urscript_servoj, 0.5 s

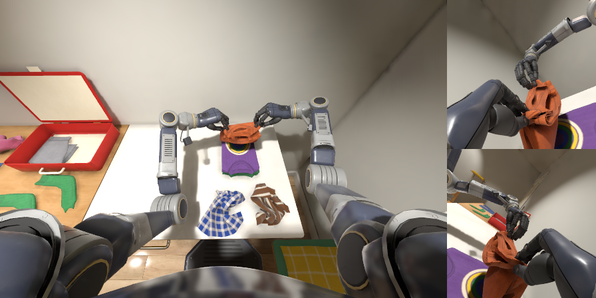R joints 23 54 -15 41 87 -101 -89, 580 -156 951, 4 62 -79, 4 78 62, 1, tips 15 38 125, 22 53 126, 4 55 125, -12 48 122, -28 49 109. L joints -14 33 19 76 60 -81 -70, 563 -8 950, 21 -58 -79, -27 74 -61, 0, tips 13 -38 125, 22 -52 126, 4 -51 125, -13 -47 121, -28 -49 109. Torso joints 580. Base. Head 0 54. Camera 107 -1 1431, 58 0 -82, 0 -100 0
servoj([0.4064, 0.9370, -0.2553, 0.7156, 1.5258, -1.7639, -1.5606]) # right
rq_move(252) # right
set_thumb([0.015, 0.038, 0.125]) # right
set_index([0.022, 0.053, 0.126]) # right
set_middle([0.004, 0.055, 0.125]) # right
set_ring([-0.012, 0.048, 0.122]) # right
set_little([-0.028, 0.049, 0.109]) # right
servoj([-0.2425, 0.5709, 0.3379, 1.3316, 1.0542, -1.4185, -1.2167]) # left
rq_move(255) # left
set_thumb([0.013, -0.038, 0.125]) # left
set_index([0.022, -0.052, 0.126]) # left
set_middle([0.004, -0.051, 0.125]) # left
set_ring([-0.013, -0.047, 0.121]) # left
set_little([-0.028, -0.049, 0.109]) # left
set_torso([0.580])
set_base([0.000, 0.000, 0.0000])
set_head([0.0010, 0.9500])

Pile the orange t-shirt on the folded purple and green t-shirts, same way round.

servoj([0.4103, 0.9133, -0.2624, 0.7181, 1.5146, -1.7729, -1.5881]) # right
rq_move(255) # right
set_thumb([0.020, 0.077, 0.103]) # right
set_index([0.019, 0.028, 0.114]) # right
set_middle([0.005, 0.044, 0.120]) # right
set_ring([-0.012, 0.047, 0.122]) # right
set_little([-0.028, 0.050, 0.109]) # right
servoj([-0.2580, 0.5163, 0.3435, 1.3657, 1.0634, -1.3892, -1.2280]) # left
set_thumb([0.020, -0.076, 0.104]) # left
set_index([0.018, -0.027, 0.114]) # left
set_middle([0.005, -0.040, 0.120]) # left
set_ring([-0.013, -0.047, 0.122]) # left
set_little([-0.028, -0.050, 0.109]) # left
set_base([0.000, 0.000, -0.0002])
set_head([0.0029, 0.9497])
